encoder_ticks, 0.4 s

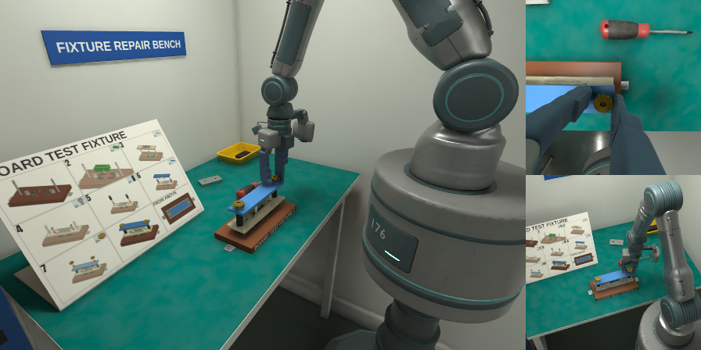R joints 49 33 129 0 18 -161, 298 -313 109, 0 0 -100, -92 -38 0, 36. Torso joints 258. Base. Camera 589 408 483, -29 -85 -43, -95 32 0
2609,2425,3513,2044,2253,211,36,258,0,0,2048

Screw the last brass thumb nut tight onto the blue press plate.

2608,2424,3515,2043,2252,245,26,258,0,0,2048
